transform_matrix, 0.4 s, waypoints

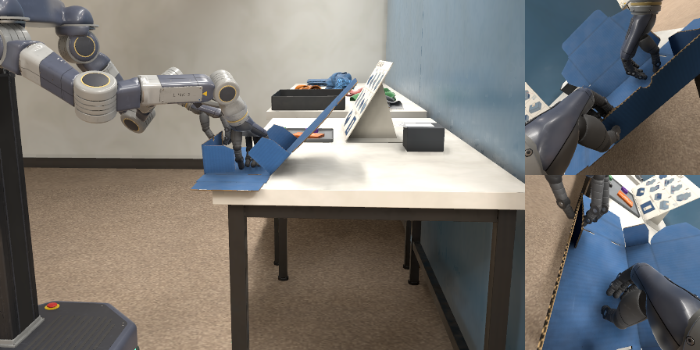R 631 -43 797, 0 0 -100, 43 90 0, 20, tips 17 28 124, 21 61 125, 4 65 125, -13 66 121, -28 69 109. L 537 101 831, 24 -5 -97, -95 19 -25, 12, tips 15 -38 121, 20 -63 124, 4 -66 124, -12 -66 122, -28 -68 109. Base. Camera 853 -1531 1090, -12 97 -21, 99 12 -1
right matrix: -0.904 0.428 0.001 0.631 0.428 0.904 -0.004 -0.043 -0.003 -0.004 -1.000 0.797; gripper: 0.020; thumb: 0.017 0.028 0.124; index: 0.021 0.061 0.125; middle: 0.004 0.065 0.125; ring: -0.013 0.066 0.121; little: -0.028 0.069 0.109
left matrix: -0.193 -0.951 0.243 0.537 -0.981 0.187 -0.047 0.101 0.000 -0.247 -0.969 0.831; gripper: 0.012; thumb: 0.015 -0.038 0.121; index: 0.020 -0.063 0.124; middle: 0.004 -0.066 0.124; ring: -0.012 -0.066 0.122; little: -0.028 -0.068 0.109
base: 0.000 0.000 0.000

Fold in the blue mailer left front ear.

right matrix: -0.904 0.427 0.002 0.630 0.427 0.904 -0.001 -0.043 -0.002 0.000 -1.000 0.783; gripper: 0.021; thumb: 0.016 0.031 0.123; index: 0.021 0.065 0.125
left matrix: -0.193 -0.951 0.241 0.541 -0.981 0.188 -0.047 0.099 0.000 -0.246 -0.969 0.830; gripper: 0.000; thumb: 0.016 -0.042 0.121; index: 0.020 -0.060 0.124; middle: 0.004 -0.062 0.124; ring: -0.012 -0.062 0.122; little: -0.028 -0.063 0.109
